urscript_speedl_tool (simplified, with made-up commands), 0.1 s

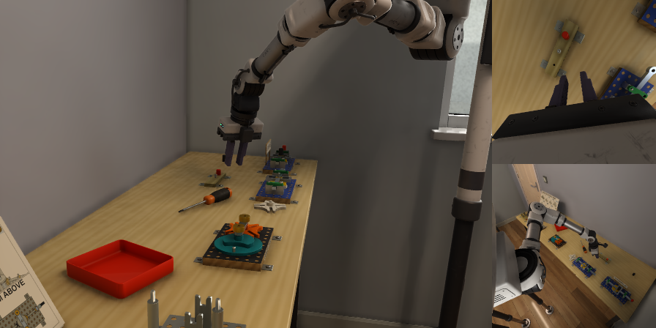R -24 279 1227, -16 96 24, 87 2 49, 24. Base. Camera 350, 1 23 97, 100 -3 0

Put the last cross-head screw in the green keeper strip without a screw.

speedl(in_tool([0.091, -0.017, 0.057, 0.54, 0.12, -1.63]), a=5)
rq_move(199)
set_base([0.000, 0.000, 0.00])
